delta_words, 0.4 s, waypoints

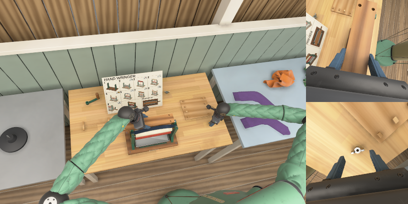R 581 1402 586, 0 100 0, 39 0 92, 66. L 78 1175 467, 58 81 13, 22 0 -98, 57. Base. Camera 1462, 9 89 46, 100 -10 0

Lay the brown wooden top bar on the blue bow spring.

R right 1 L right 51 down 18 near 11 tipaway 0 close 16 B500500500
